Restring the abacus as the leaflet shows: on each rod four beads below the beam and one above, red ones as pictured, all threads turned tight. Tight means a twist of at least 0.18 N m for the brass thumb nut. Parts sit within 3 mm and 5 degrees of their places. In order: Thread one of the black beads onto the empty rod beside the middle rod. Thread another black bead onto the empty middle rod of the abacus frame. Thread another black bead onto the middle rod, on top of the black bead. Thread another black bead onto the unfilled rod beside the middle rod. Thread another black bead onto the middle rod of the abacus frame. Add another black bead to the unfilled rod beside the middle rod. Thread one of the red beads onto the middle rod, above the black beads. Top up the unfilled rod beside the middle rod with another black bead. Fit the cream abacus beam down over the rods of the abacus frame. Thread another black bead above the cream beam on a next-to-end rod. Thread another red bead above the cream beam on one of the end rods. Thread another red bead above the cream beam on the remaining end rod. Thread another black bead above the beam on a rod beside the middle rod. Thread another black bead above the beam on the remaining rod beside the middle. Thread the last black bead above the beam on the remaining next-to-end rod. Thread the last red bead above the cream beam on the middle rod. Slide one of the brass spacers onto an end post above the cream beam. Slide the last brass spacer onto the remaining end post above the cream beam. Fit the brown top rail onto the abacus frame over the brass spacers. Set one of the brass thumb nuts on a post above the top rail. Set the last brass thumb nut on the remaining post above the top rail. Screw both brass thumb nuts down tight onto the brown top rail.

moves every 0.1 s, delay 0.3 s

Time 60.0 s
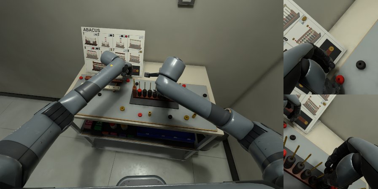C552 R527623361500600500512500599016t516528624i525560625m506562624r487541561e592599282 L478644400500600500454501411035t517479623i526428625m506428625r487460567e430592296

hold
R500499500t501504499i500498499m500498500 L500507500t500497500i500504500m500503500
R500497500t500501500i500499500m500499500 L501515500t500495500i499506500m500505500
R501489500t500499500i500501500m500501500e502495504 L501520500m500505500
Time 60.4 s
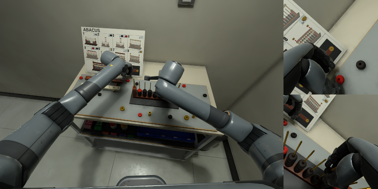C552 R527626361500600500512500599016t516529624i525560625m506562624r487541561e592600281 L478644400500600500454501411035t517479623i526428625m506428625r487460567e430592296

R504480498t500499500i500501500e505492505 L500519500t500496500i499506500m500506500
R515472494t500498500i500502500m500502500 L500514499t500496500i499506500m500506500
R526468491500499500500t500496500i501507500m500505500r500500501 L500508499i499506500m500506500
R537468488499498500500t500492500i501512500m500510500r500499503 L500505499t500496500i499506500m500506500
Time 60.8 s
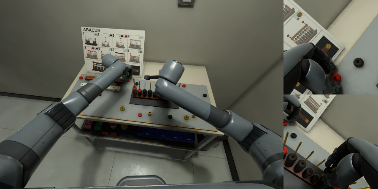C552 R527625361500600500512500599017t516528624i525561626m506562625r487541561e593599281 L478649400500600500454500411027t517476623i525432625m506432625r487460567e432593296

R543471488499497500500t500495499i501509499m500508499r500499504 L500505500499500501500t501500500i499507500m500506500
R545477491500497500500m500505500r500499504 Lt501498500i500503499m500501499
R546480495500497500500m500501500 Lt501494498i500503498m500501498r500499498
R547485499 Lr500500497
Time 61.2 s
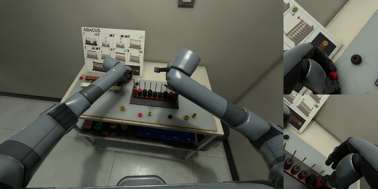C552 R538611358500600500511500599027t516524624i525567625m506568625r487541562e600595279 L478653400501600501454501411018t516473624i525438625m506439625r487460567e434593297

R547490504499498499500r500500501 Lt500492498i500503499m500503499
R548496510499497499500 Lt500493499m500503500r500500497
R550501514500497500500
R549507517500498500500
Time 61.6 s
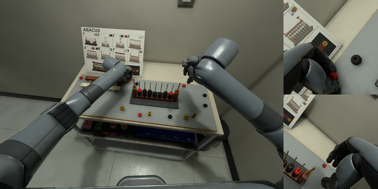C552 R557602355499600501507500600034t516521623i526572624m506572625r487540566e611590268 L478653400500600500454500411017t517474623i525440625m506440624r487460565e434593297

R546513517500498500500 Lr500499498
R541519517
R535525515500498500500
R527530512500498499500
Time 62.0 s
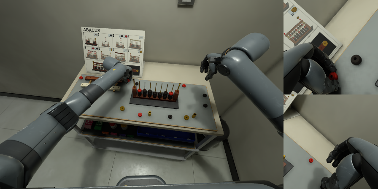C552 R578602360500600500503500600034t516521623i526572624m506572625r487540567e616587261 L478653400500600500454500411017t516473624i525440625m506440625r487460562e434593297

R522536509500498499500
R515542506501498500500
R509547505501498500500 L499503499
R504550503 L500495498500500500500
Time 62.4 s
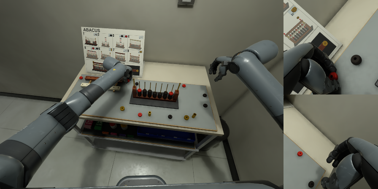C552 R594613366500600499499501600034t516521623i526572624m506572625r487540567e617587258 L478653400500600500454500411017t516473624i525440625m506440625r487459561e434593297

R501549501500499499500 L503484496500499500500
R500538499 L510470490500497500500
R500525499501499500500 L518462483500495500500
R500512499 L524459478500493500500
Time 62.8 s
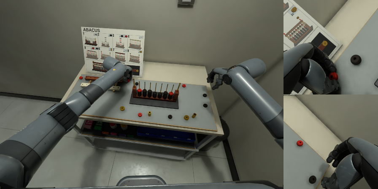C552 R599632368500600500497500600034t516521623i526572624m506572625r487540567e614593256 L479652399500600500454500411017t516473624i525440625m506440625r487459561e433593296

L527461476500492500500
R499500500 L529465474500492500500
L530468473499493500500
L532469472499493500500
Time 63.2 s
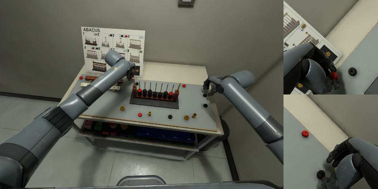C552 R599644368500600500495500600034t516521623i526572624m506572625r487540567e612596255 L485638393500600500461500408017t516473624i525440625m506440625r487459561e430595294

L534472470500492500500
L535475469500492500500e516500503
L537478468499493500500
L536482469499493501500
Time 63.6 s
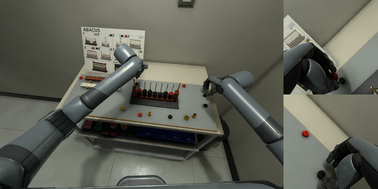C552 R599644367500600500495500600034t516521623i526572624m506572625r487540567e612596255 L498623382500600500471500404017t516473624i525440625m506440625r487459561e433597293

L534486470500494501500e515493508
L524493478500496500500e507492508
L513500488499497500500
L506502495
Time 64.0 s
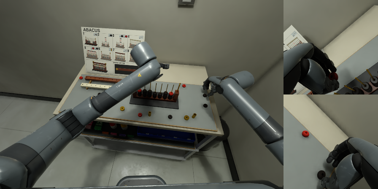C552 R599644367500600500495500600034t516521623i526572624m506572625r487540567e612597255 L514614368500600500483500402017t516473624i525440625m506440625r487459561e441598294

hold
hold
L500505501
R500500500 L501509502
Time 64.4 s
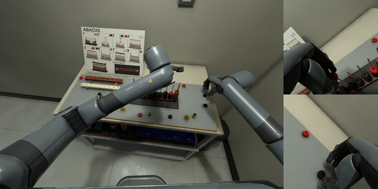C552 R599644367500600500495500600034t516521623i526572624m506572625r487540567e612596255 L521612362500600500487500401017t516473624i525440625m506440625r487459561e443596295

L501511501
L500512500
L500515500
L500518500
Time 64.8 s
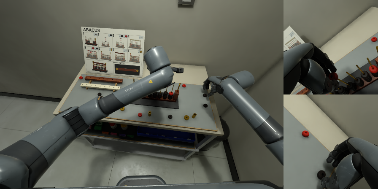C552 R599644368500600500495500600034t516521623i526572624m506572625r487540567e612596255 L521614362500600500487499401017t516473624i525440625m506440625r487459561e443596295

L500519500
L500518500
L500511499t501493499m500504498
hold
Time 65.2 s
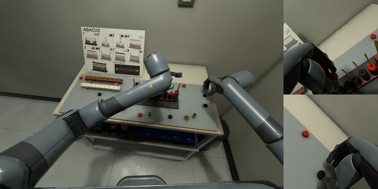C552 R599644368500600500495500600034t516521623i526572624m506572625r487540567e612596255 L521621362500600499487499401017t516473624i525440625m506440625r487459561e443598293

hold
R500507499t500502500i500498500m500497500 Lt501495499i500502500m500503499
R500515499t500504500i500496500m500495500 L500497500t500498500i500501500m500501500
R500519499m500495500 L499490500t500501500i500500499m500499500
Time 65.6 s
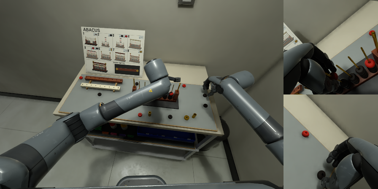C552 R599644368500600500495500600034t516521623i526572624m506572625r487540567e612596255 L521626362500600500487500401016t516473624i525440625m506440625r487459561e443600292

R500517499t500504500i500496500m500495500 L496483500t500502500i500499500m500499500
R499513499t500503500i500496500m500495500 L485479500t500502500i500498500m500498500
R499509500t500503500i500496500m500495500 L472479500t500503500i500497500m500497500e479497500
Rt500503500i500496500m500495500 L459482500t500506500i501491500m500490500r500501503e470499496
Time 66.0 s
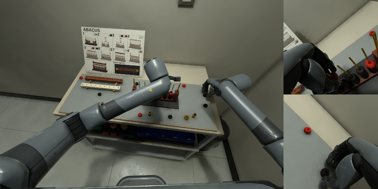C552 R599649367500600500495500600028t516524623i526569624m506568625r487540567e610598254 L521624362500600500487500401018t516474624i525439625m506439625r487459561e443599292

Rt500504500i500496500m500495500 L452487501500500500500t500510500i501486500m500486500r500501504e466502491
Rt501504500i500496500m500495500 L450490502t500507500r500501505e466502488
Rt501500500i500495500m500500499 L451492503t500503499m500494499e467501487
Ri500495500m500501499 L452495504e469500487
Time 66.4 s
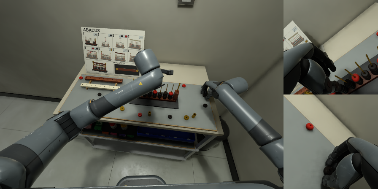C552 R599653368500600500495500600020t516526623i525564624m506562625r487540567e609599255 L510615362500600500487500401025t516477624i525435625m506435625r487459561e435599292

Rt501503500i500500499m500498500 L453498505r500500501e471499486
Rt501507499i500499499m500495499r500500498 L454501507
Rr500500497 L455504508
Rm500497499 L457508509
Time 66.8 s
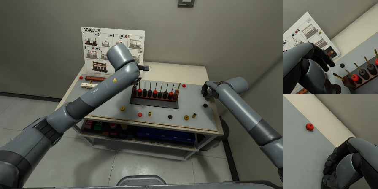C552 R599653368500600500495500600018t516526624i525560625m506561624r487540567e609599255 L489612363500600500487500401043t516483623i526424625m506424624r487460566e420599287

Rr500500497 L458511511
L459515513
Rr500501498 L461519514
L463522515
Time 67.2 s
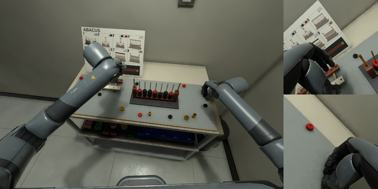C552 R599653368500600500495500600017t516526624i525560624m506559625r487540564e609599255 L469613366500600500487500401043t516483623i526424625m506424624r487460567e410599280

L464526517
L466529519
L467532519
L469531519
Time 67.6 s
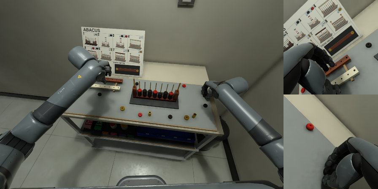C552 R599653368500600500495500600017t516526624i525560624m506560625r487541562e609599255 L452621372500600500487500401043t516483623i526424625m506424624r487460567e403598274

R500501500 L473530517
R499494500 L481525513
R496485501 L490517507
R486475504500501500500 L496508503
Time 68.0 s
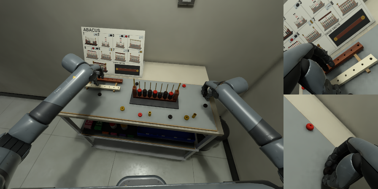C552 R599653368500600500495500600017t516526624i525560624m506560625r487541562e609599255 L437634380500600500487500401043t516483623i526424625m506424624r487460567e402598273

R475469507500502500500
R467467508500503500500e497498514
R464468508500503500500
R463470506500503500500
